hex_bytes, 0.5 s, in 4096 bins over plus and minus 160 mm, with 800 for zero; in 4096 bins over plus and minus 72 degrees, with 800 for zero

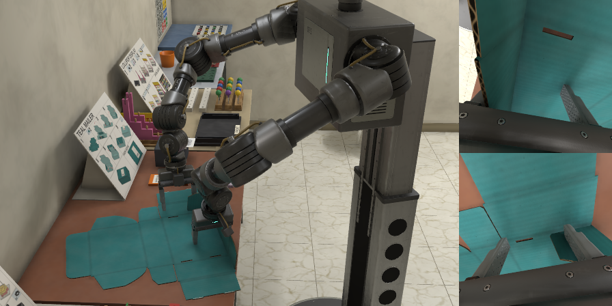R -175 972 1548, 4 98 -17, 97 0 25, 88. L -69 988 1391, -9 94 33, -96 1 -28, 85. Camera 1006, -1 45 89, 100 1 0

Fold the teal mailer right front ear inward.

55198F89E7B780A807338800800800800800800399
